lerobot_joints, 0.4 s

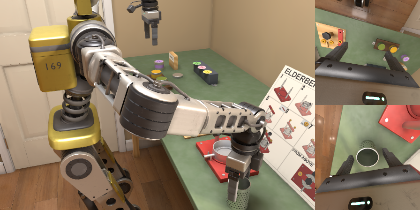R joints 89 83 -111 103 85 -69 73, 362 -435 866, 0 0 -100, 78 63 0, 85. L joints -21 122 37 129 121 -80 52, 314 254 1095, 0 0 -100, 0 100 0, 110. Torso joints 436. Base. Camera 6 -936 1417, 24 85 -46, 96 -28 -3
{"right_j1.pos": 88.7, "right_j2.pos": 82.7, "right_j3.pos": -110.7, "right_j4.pos": 103.3, "right_j5.pos": 84.7, "right_j6.pos": -68.6, "right_j7.pos": 72.6, "right_grip.pos": 77, "left_j1.pos": -21.0, "left_j2.pos": 122.0, "left_j3.pos": 36.6, "left_j4.pos": 128.8, "left_j5.pos": 120.5, "left_j6.pos": -80.4, "left_j7.pos": 52.2, "left_grip.pos": 100, "t1.pos": 436.5, "forward.pos": 0.0, "left.pos": 0.0, "turn_left.pos": 0.0}

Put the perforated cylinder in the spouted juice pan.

{"right_j1.pos": 88.7, "right_j2.pos": 82.9, "right_j3.pos": -110.7, "right_j4.pos": 103.7, "right_j5.pos": 84.1, "right_j6.pos": -68.4, "right_j7.pos": 73.1, "right_grip.pos": 47, "left_j1.pos": -21.0, "left_j2.pos": 122.0, "left_j3.pos": 36.6, "left_j4.pos": 128.8, "left_j5.pos": 120.5, "left_j6.pos": -80.4, "left_j7.pos": 52.2, "left_grip.pos": 100, "t1.pos": 436.5, "forward.pos": 0.0, "left.pos": 0.0, "turn_left.pos": 0.0}
